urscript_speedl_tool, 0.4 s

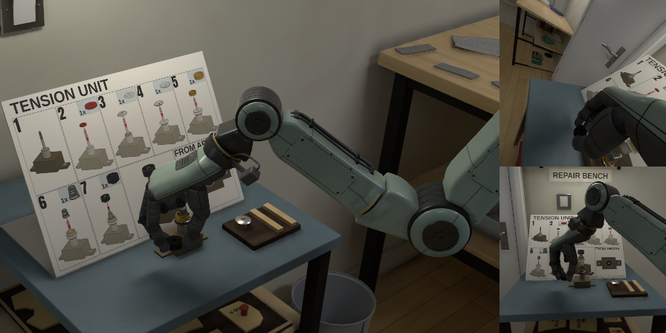R -65 779 1117, 0 100 0, -100 0 -3, 17, tips 20 36 149, 31 71 150, 8 73 150, -14 52 67. Base. Camera 850, 4 49 87, 100 -8 0

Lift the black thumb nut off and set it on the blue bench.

speedl(in_tool([0.008, 0.000, 0.083, 0.00, 0.00, 0.62]), a=5)
rq_move(249)
set_thumb([0.000, 0.000, 0.000])
set_index([0.000, 0.000, 0.000])
set_middle([0.000, 0.000, 0.000])
set_ring([0.000, 0.000, 0.000])
set_base([0.000, 0.000, 0.000])
